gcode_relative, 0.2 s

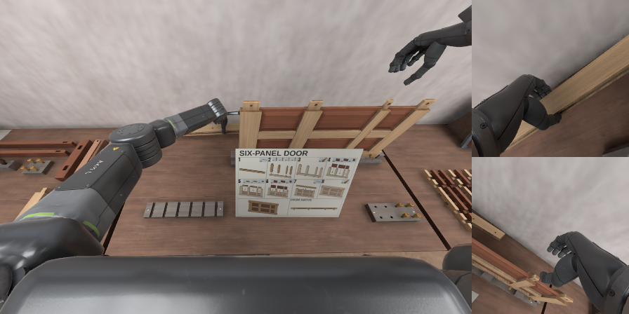R 539 -500 430, 5 2 -100, 99 9 5, 48, tips 15 15 125, 21 78 125, 4 79 125, -12 79 121, -27 81 109. L 660 61 88, 1 0 -100, -100 -2 -1, 42, tips 18 -18 124, 20 -75 125, 3 -75 125, -12 -74 122, -27 -72 109. Base. Head 0 55. Camera 64 -1 673, 57 0 -82, 0 -100 0

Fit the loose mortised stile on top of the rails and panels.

T1 G91 G1 X6.0 Y18.5 Z19.6 A0.5 B-0.4 C0.4 S48.2
T2 G91 G1 X-0.7 Y-2.3 Z27.6 A0.0 B0.0 C0.0 S27.5
